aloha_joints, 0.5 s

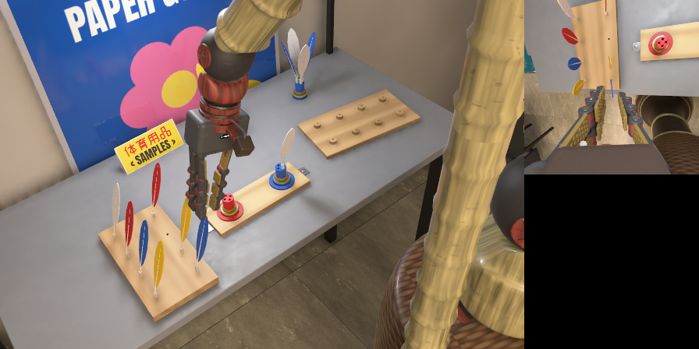R joints -37 2 36 104 28 34 0, 384 359 182, -7 27 -96, 25 -93 -28, 22. Torso joints 285. Base. Camera -275 441 873, 69 -20 -70, -34 -94 -7
[-0.644, 0.028, 0.631, 1.820, 0.484, 0.602, -0.008, 0.17, 0.285, 0.000, 0.000, 0.000]

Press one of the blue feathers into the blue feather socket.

[-0.649, 0.039, 0.642, 1.808, 0.503, 0.602, -0.047, 0.17, 0.285, 0.000, 0.000, 0.000]
